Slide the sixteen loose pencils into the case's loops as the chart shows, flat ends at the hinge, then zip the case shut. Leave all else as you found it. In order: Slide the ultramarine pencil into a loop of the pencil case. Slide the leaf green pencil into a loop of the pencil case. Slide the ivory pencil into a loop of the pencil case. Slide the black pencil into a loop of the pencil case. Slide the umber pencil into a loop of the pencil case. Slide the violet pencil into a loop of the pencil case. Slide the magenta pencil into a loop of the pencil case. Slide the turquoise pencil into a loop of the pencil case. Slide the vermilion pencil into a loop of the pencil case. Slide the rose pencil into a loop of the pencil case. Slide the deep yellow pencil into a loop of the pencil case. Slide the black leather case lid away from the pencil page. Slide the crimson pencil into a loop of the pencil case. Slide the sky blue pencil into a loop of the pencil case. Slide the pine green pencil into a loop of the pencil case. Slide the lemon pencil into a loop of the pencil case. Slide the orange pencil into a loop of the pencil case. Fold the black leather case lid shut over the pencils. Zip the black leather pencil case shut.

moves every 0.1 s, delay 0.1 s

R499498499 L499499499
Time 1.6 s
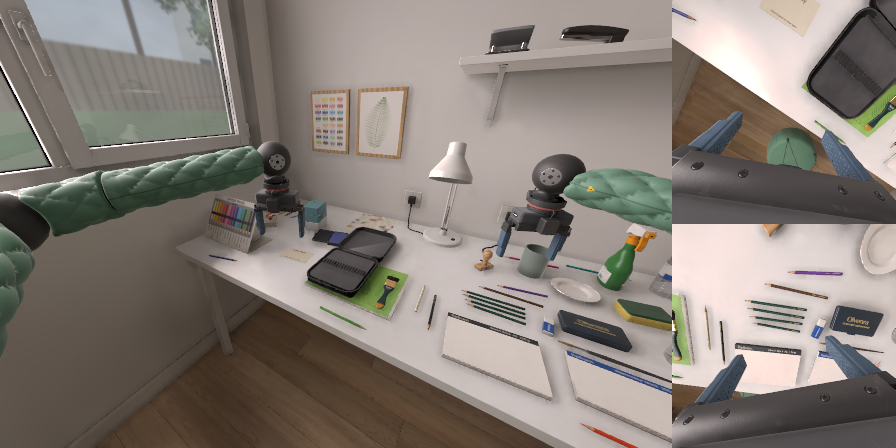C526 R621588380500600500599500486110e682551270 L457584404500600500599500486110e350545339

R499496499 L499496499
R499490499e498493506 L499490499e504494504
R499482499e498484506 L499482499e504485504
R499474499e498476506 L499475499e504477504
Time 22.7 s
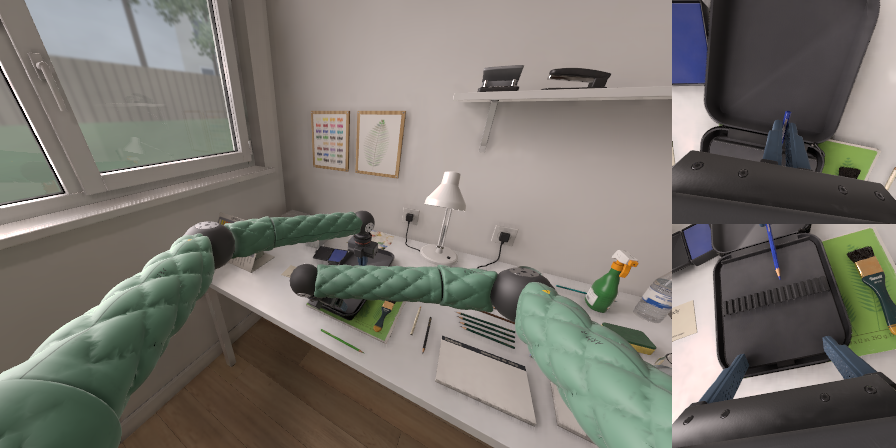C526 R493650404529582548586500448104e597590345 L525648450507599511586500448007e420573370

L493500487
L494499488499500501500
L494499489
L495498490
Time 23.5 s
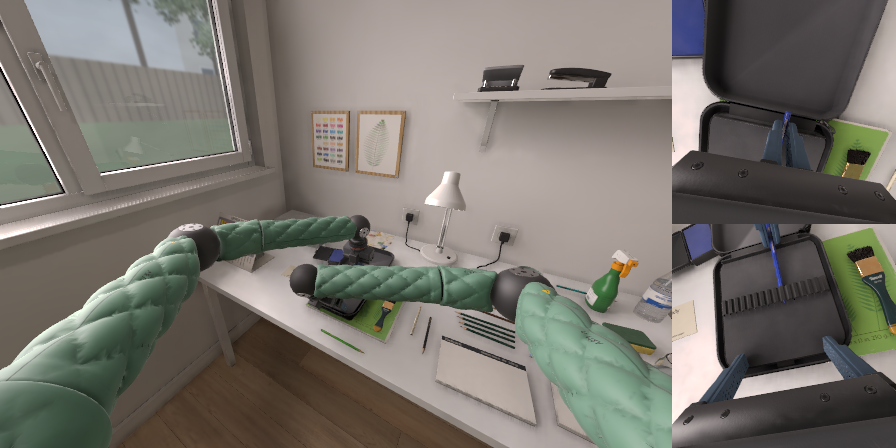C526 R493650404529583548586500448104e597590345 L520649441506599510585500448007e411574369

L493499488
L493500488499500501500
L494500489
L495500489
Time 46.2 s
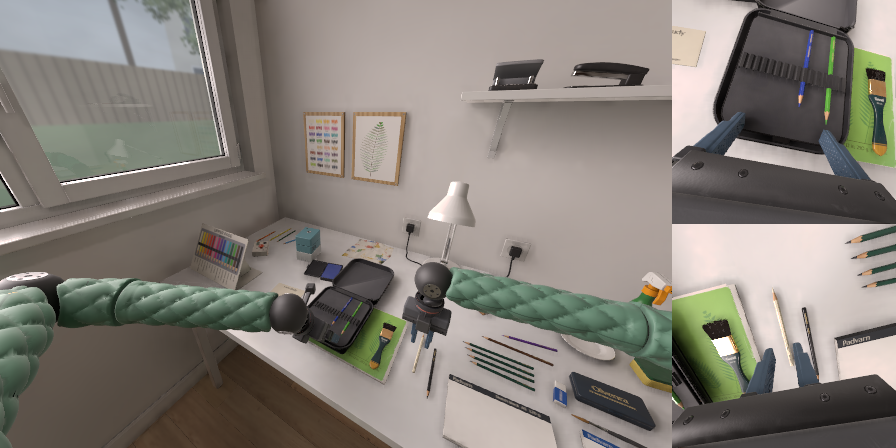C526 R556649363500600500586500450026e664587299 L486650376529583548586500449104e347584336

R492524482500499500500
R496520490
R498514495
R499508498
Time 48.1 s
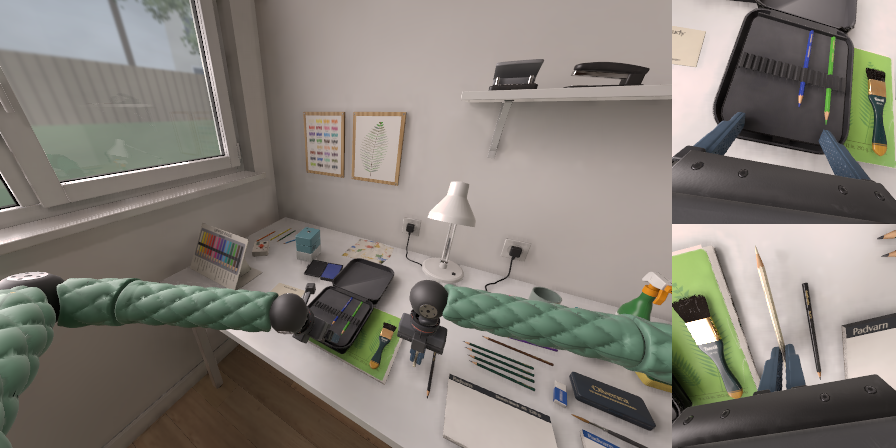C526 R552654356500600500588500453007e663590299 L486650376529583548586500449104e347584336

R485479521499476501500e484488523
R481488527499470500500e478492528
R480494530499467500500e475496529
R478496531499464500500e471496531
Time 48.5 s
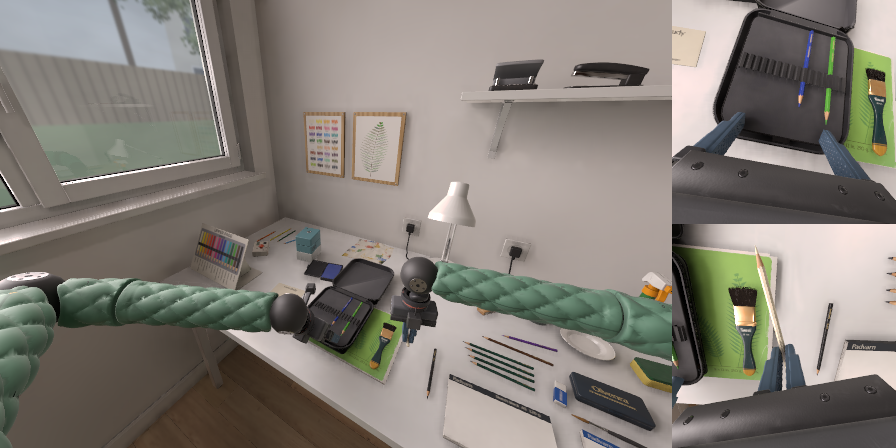C526 R546645365500600498599500484007e658584308 L486650376529583548586500449104e347584336

R479497531498463500500e472496529
R479496531499464500500e471495528
R479495531499464500500
R479496531499464499500
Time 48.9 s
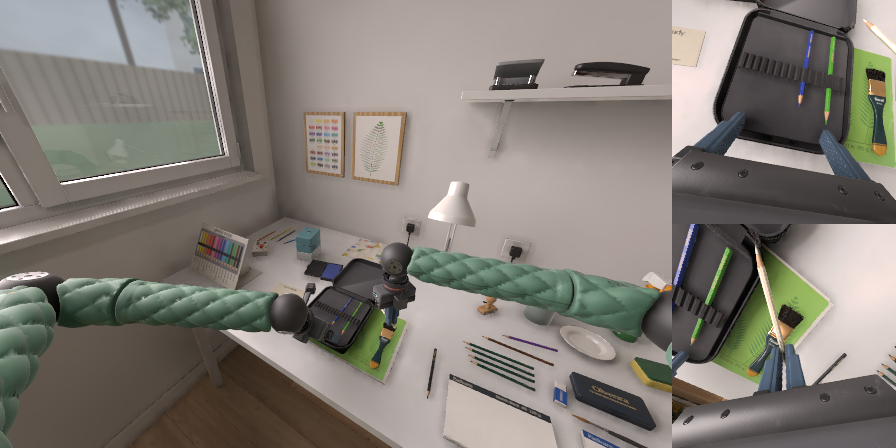C526 R537643378501600496593500536007e647581320 L486650376529583548586500449104e347584336

R480496531499464499500
R480496531500464499500
R480496530500464499500e468491523
R479495531500463499500
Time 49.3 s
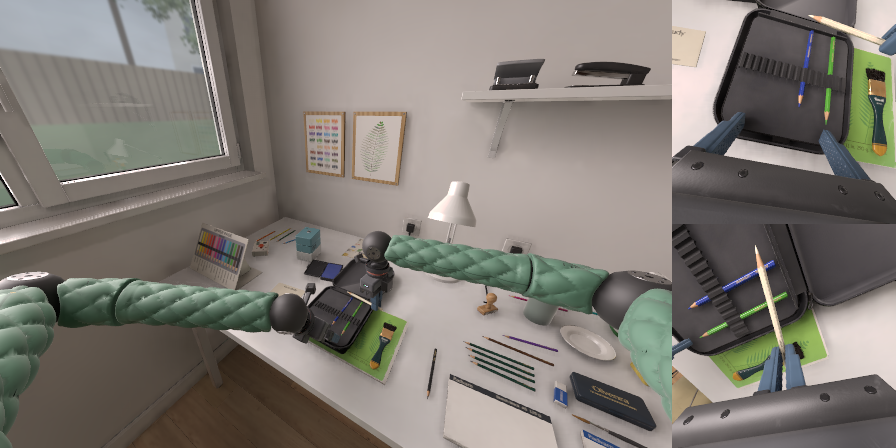C526 R528642392505600495562501578007e634579330 L486650376529583548586500449104e347584335

R480495532500464499500
R480496532500464499500
R480496531501464498500
R480496531501465498500e468492516
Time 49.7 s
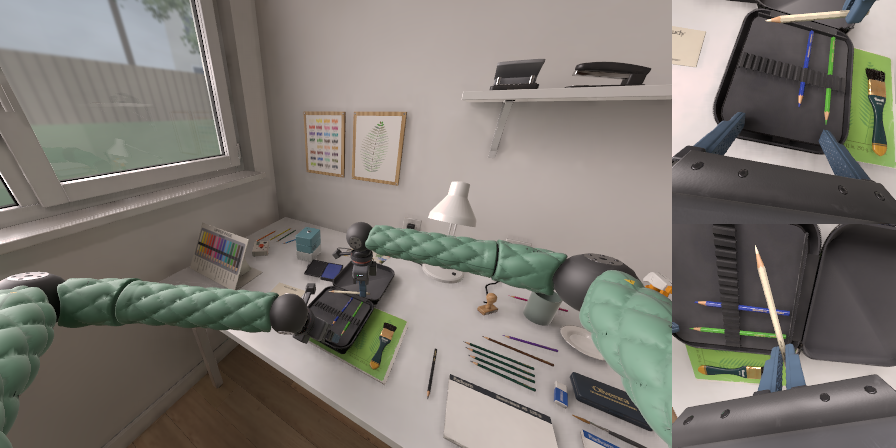C526 R519641406508600498512501599007e621575339 L486650375529582548586500449104e347584335

R480495532501464499500e465492517
R480495532501465499500e469495513
R479496532502464499500e467498513
R479496532502464499500e467498512
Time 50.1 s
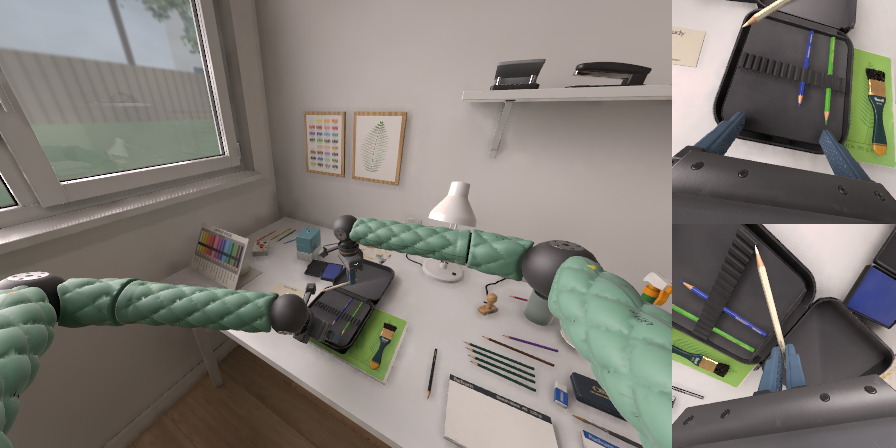C526 R511639419510599503461501592007e608571345 L486650375529582549586500449104e347584335

R481498530502466499500e470499510
R484505526501471499500
R487512519501477500500
R492516512501485500500
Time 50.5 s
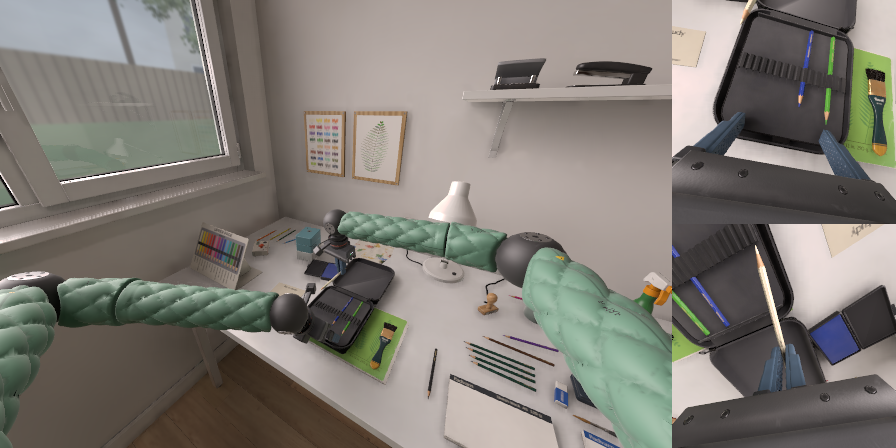C526 R503639432509599510423501563007e597570349 L487650375529582549586500448104e348584335

R497516505501493500500
R499510501
R500503499
hold
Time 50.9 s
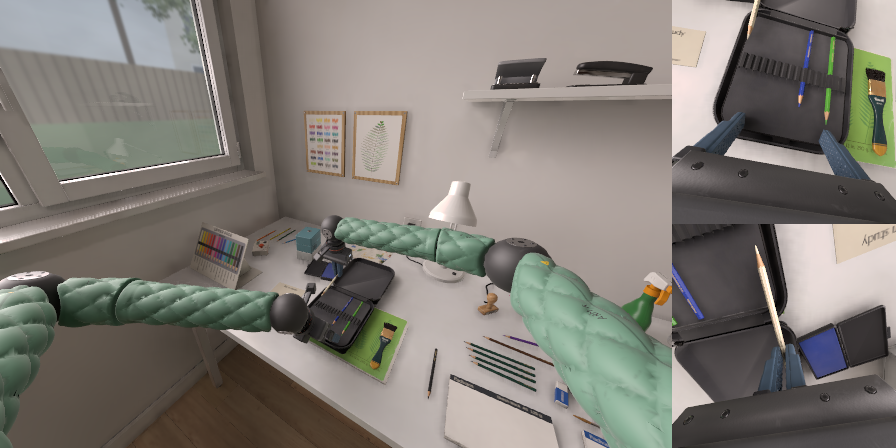C526 R500646436507599511414500551007e593574350 L487650375529582548586500448104e348584335

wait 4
R501499498
R502499498
hold
hold
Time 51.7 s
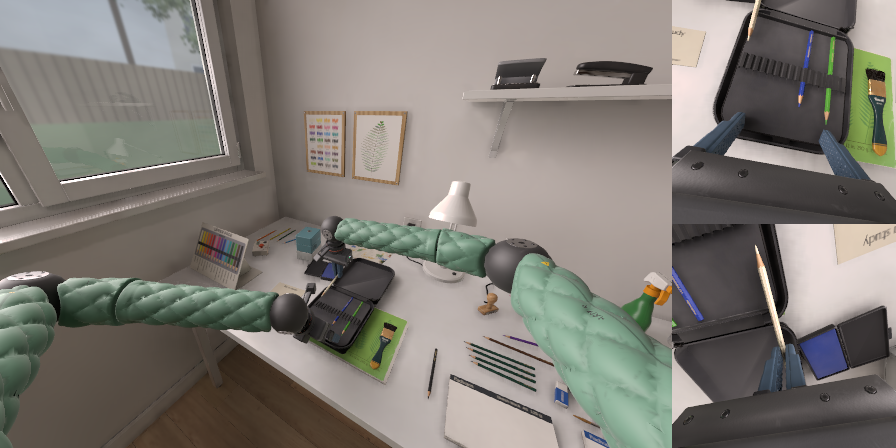C526 R500646436507599512414500552007e593574350 L487650375529582548586500448104e348584335

hold
R499500498
R498503494
R496505490500500501500
R495505487499500502500
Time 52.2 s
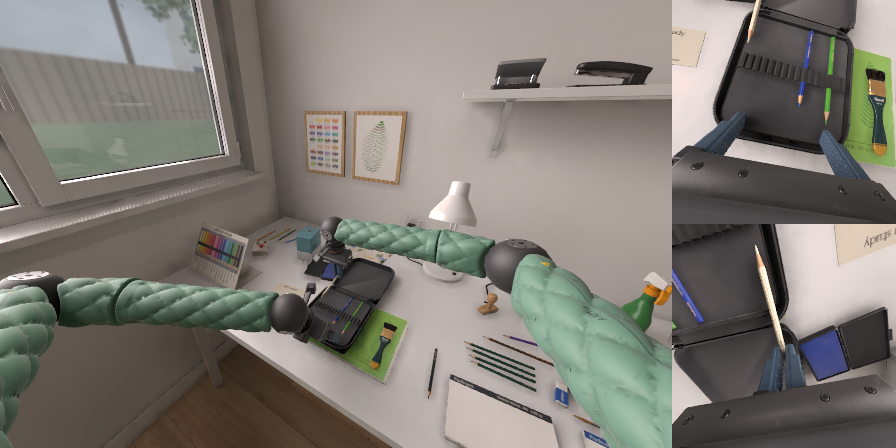C526 R500647435507599511414500552007e594574350 L487650375529582548586500448104e348584335

R494503486498500501500
R494500487498500501500
R494499488
R495499489
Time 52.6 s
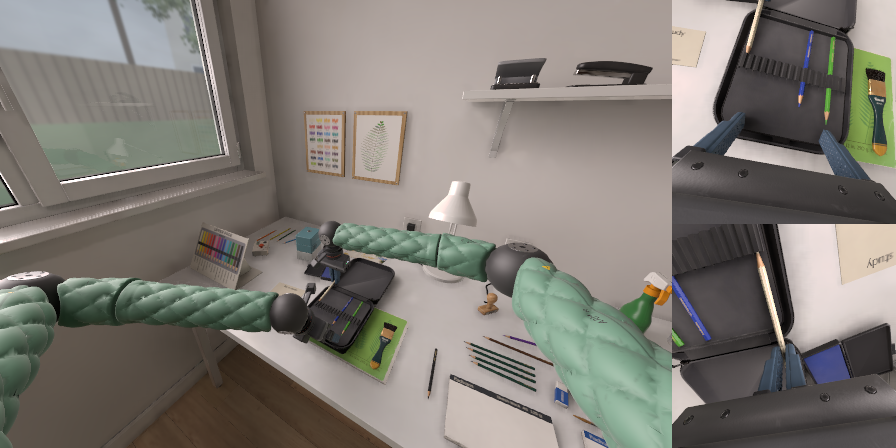C526 R497649429506599509414500552007e594576349 L487650375529582548586500448104e348584335

R495499489
R495498490
R493499488
R493500487
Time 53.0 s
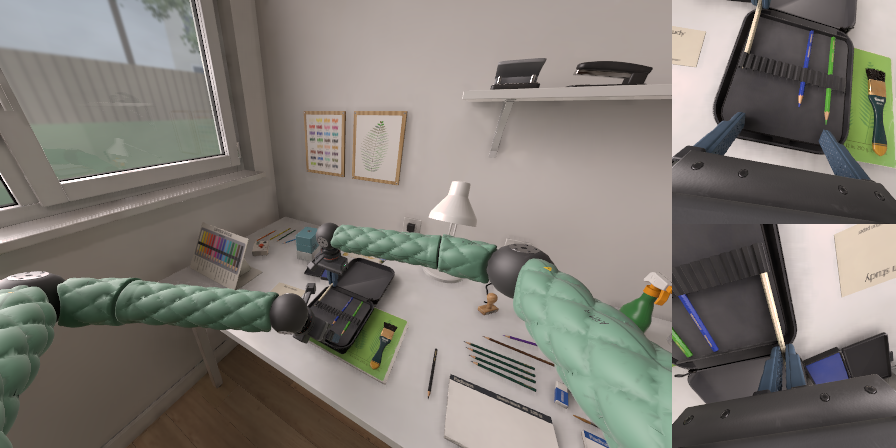C526 R495649426505599510415500552007e595576349 L486650375529583548586500449104e348584335

R493500487
R493500487
R492500486
R493500486498499501500
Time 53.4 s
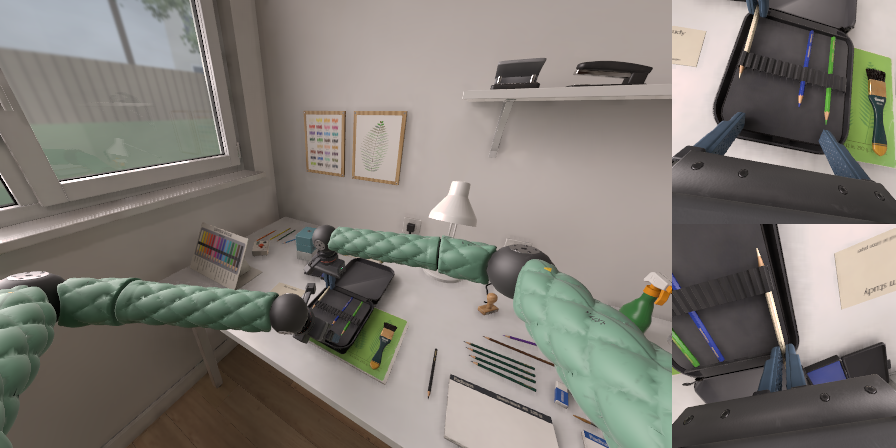C526 R492649422506599510415500552007e595577349 L486650375529583548586500449104e348584335

R493499487
R494499487
R494499489
hold
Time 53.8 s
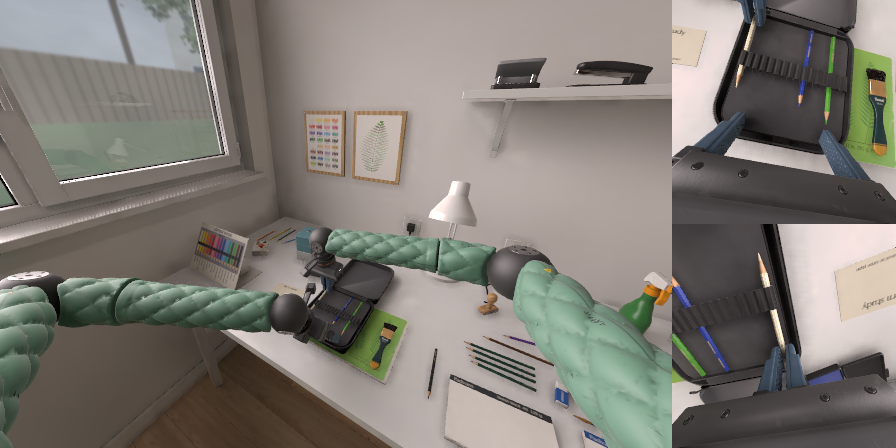C526 R490649417505599509414500552007e595578349 L486650375529583548586500449104e348584335

R498499495
hold
R500499497
R499499496
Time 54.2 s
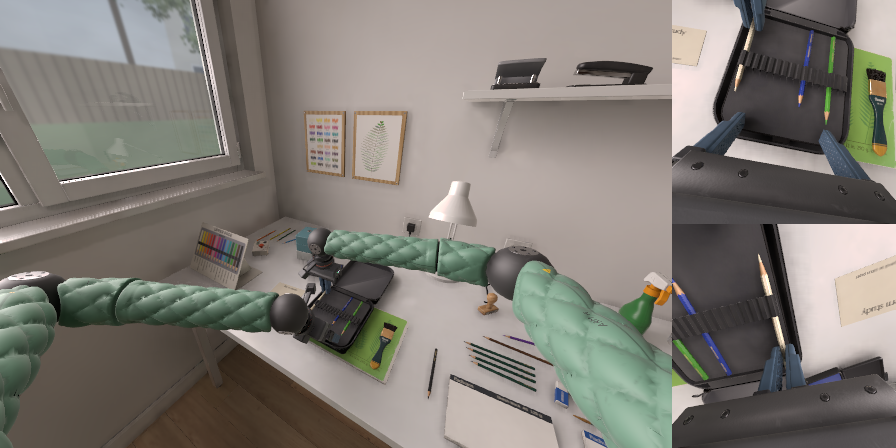C526 R489649416505599509414500551007e595578349 L486650375529583548586500449104e348584335

R498499493
R497499492
hold
hold
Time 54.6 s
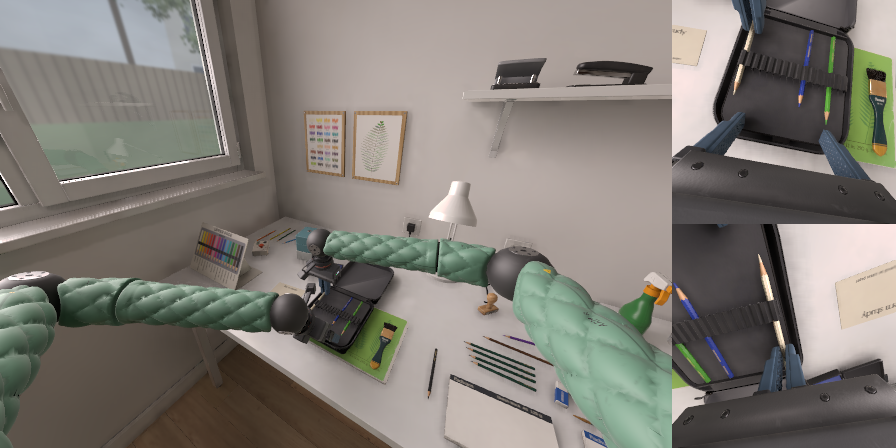C526 R488649415505599509414500552007e595578349 L486650375529583548586500449104e348584335

hold
R501499499500500500500
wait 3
R501498499500500500510
R501498499500500500509
hold
hold
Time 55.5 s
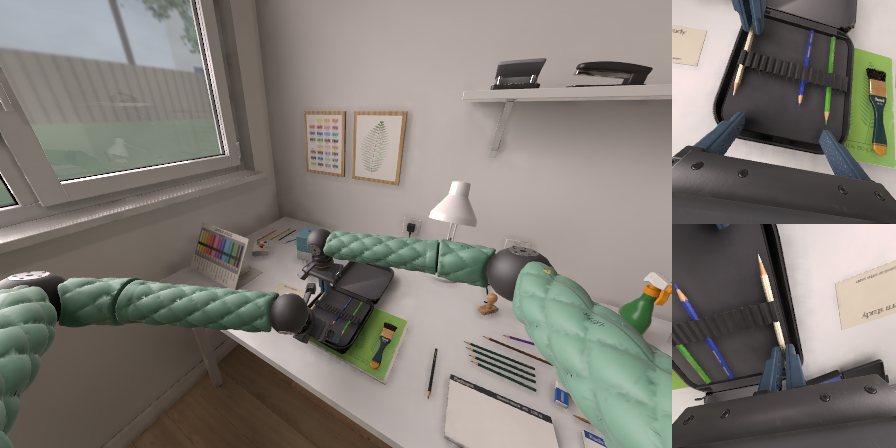C526 R488649415505600508415500552010e595578349 L487650375529583548586500449104e348584335

R500496499
R500488498
R502480495500499500510
R509474490
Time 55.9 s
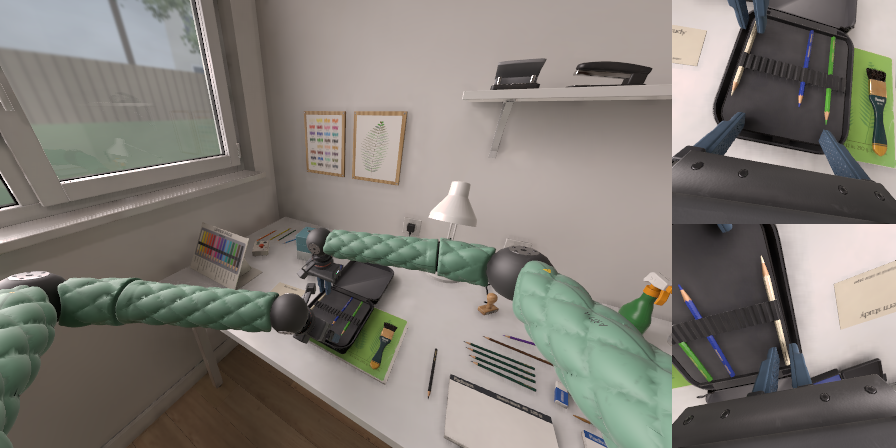C526 R488647415505600508414500552016e595577349 L487650375529583548586500449104e348584335

R519476484499500500500
R531486474498500501500
R541497466e545500483
R546503462498499501500e549501479
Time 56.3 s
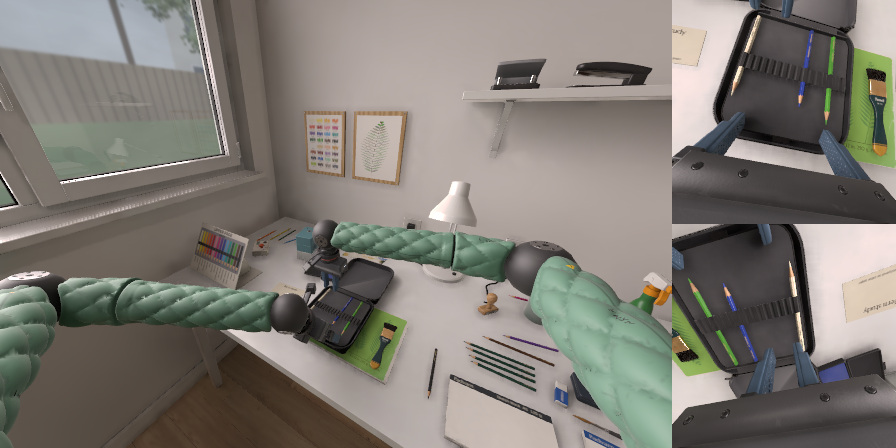C526 R496639408504600507414500551026e606574346 L487650375529583548586500449104e348584336

R549503459498499501500
R548503459498499501500
R549504459498500501500
R548504459497500501500
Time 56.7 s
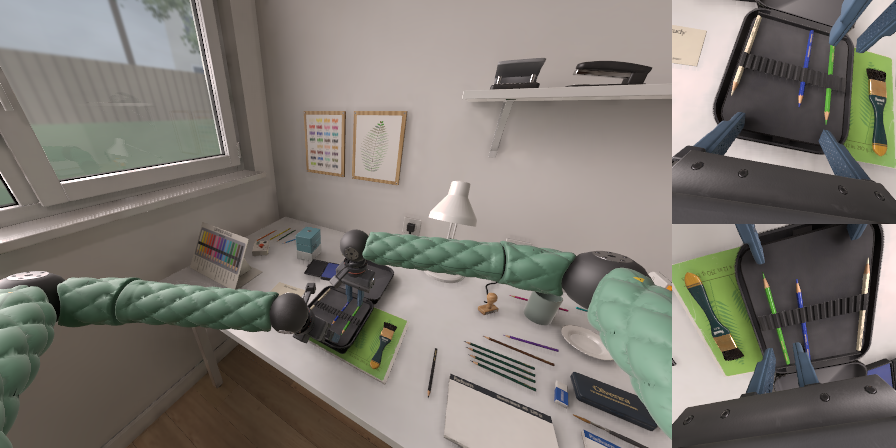C526 R515640391503600506413499550026e628574335 L486650375529583548586500449104e347584336

R549504458e547500465
R549504459498499500500
R549503459498499500500
R549504458497499501500
